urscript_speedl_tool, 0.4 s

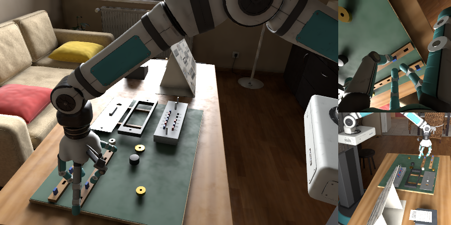R -197 529 503, 0 100 0, -98 0 21, 26, tips 0 -21 147, 113 -37 129, 13 17 146, -12 17 147, -113 -37 129. Base. Camera 591, 3 53 85, 100 -5 0

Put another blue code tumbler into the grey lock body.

speedl(in_tool([0.001, -0.001, 0.021, 0.00, 0.00, 0.00]), a=5)
rq_move(212)
set_thumb([0.000, 0.000, 0.000])
set_index([0.000, 0.000, 0.000])
set_middle([0.000, 0.000, 0.000])
set_ring([0.000, 0.000, 0.000])
set_little([0.000, 0.000, 0.000])
set_base([0.000, 0.000, 0.000])
